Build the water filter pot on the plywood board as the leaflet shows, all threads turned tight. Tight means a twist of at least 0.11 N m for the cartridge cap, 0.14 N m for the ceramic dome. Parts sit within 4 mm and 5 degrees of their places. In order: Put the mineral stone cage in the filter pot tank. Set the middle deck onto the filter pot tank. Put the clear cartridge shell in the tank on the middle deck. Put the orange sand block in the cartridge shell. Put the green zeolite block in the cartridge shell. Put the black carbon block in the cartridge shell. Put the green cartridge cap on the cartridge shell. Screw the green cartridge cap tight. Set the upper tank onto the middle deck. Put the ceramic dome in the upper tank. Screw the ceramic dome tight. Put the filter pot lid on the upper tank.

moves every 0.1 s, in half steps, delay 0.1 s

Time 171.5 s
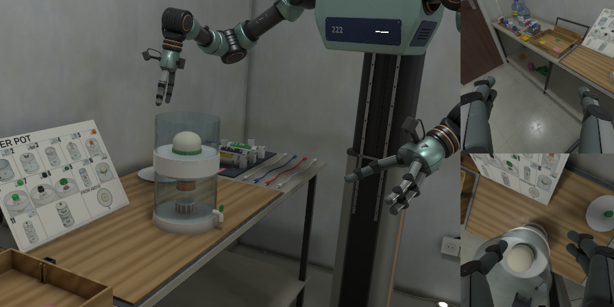C516 R450560601483598493501507600095t500443645i512555647m488555647e502521669 L570572453419555478475502597126t500575645i512426647m488426647e675541521

R459562585506510506500
R469574584506510506500
R476580584506508506500
R483582586504508505500
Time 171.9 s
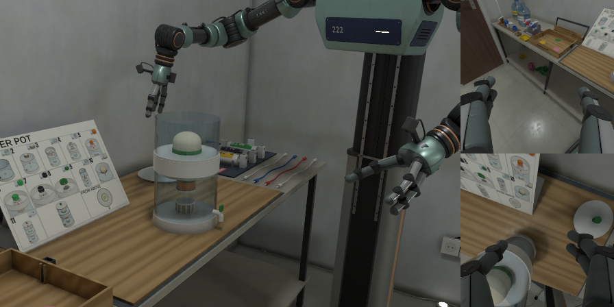C516 R442574619479598499509503600095t500443645i512555647m488555647e502509681 L570573453419555478475502597126t500575645i512426647m488426647e675541521

R487580586504508505500
R493576587504508505500
R497574589503508507500
R498570591503506507500
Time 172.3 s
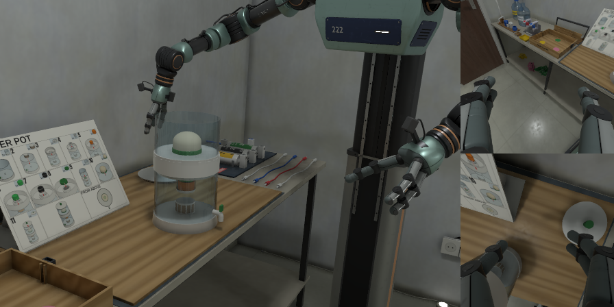C516 R439590636476597503514501599095t500443645i512555647m488555647e506505687 L570573453419555478475502597126t500575645i512426647m488426647e675541521

R501570594503506507500
R503570598503508507500
R506566597503508507500
R509564597500508507500
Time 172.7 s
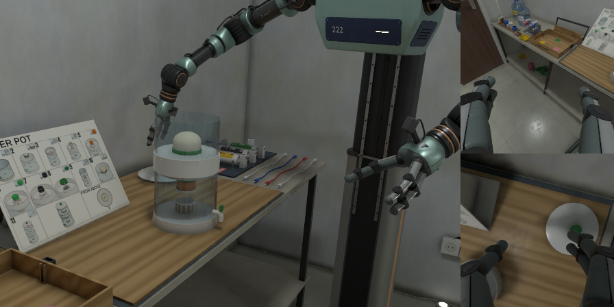C516 R439607658472596506520500598095t500443645i512555647m488555647e511506691 L570573453419555478475502597126t500575645i512426647m488426647e675541521

R510564598500506507500
R512560594502506508500
R513556590502506508500
R512548573501506506500
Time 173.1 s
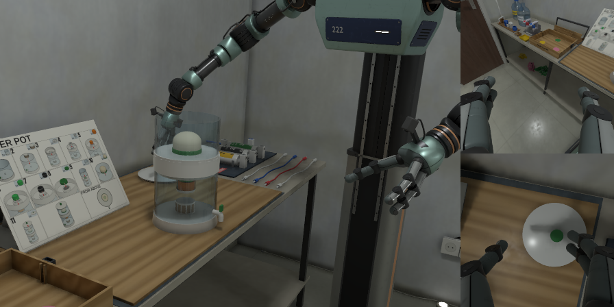C516 R441618675468594508523500597095t500443645i512555647m488555647e516511692 L570573453419555478475502597126t500575645i512426647m488426647e675541521

R511542558501504506500
R507538535
R506532518502502501500
R503518502
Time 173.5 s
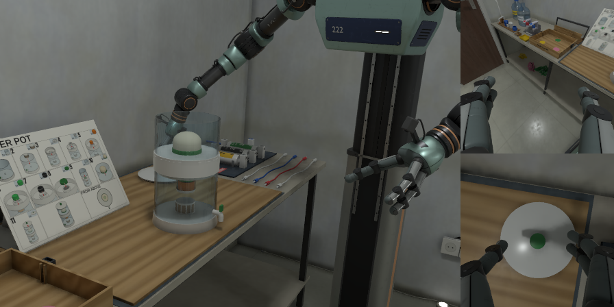C516 R442627686465593509525501597095t500443645i512555647m488555647e520518690 L570573453419555478475502597126t500575645i512426647m488426647e675541521

hold
hold
hold
hold
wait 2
